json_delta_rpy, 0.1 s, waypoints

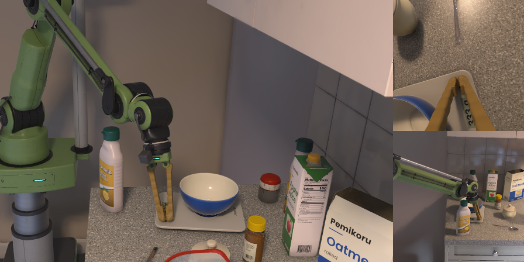R 755 446 38, 30 12 -95, -26 -94 -21, 0. Camera 1729 291 643, -91 21 -36, 19 98 7

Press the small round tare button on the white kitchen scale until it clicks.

{"arm": {"position": {"x": 0.1, "y": -0.2, "z": -0.4}, "rotation": {"roll": -0.2, "pitch": -0.3, "yaw": 0.1}}}
